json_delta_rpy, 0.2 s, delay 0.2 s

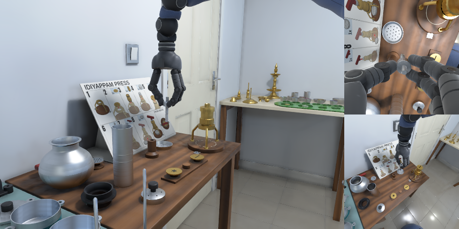R 745 -186 203, 0 0 -100, -98 -20 0, 16, tips 0 -19 176, 15 21 178, -15 19 178. Base. Camera 183 575 355, 56 -80 -21, -82 -58 1

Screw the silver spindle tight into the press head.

{"arm": {"position": {"x": -15.4, "y": -26.8, "z": 15.9}, "rotation": {"roll": 0.2, "pitch": 0.0, "yaw": 18.8}, "grip": 0.01}}
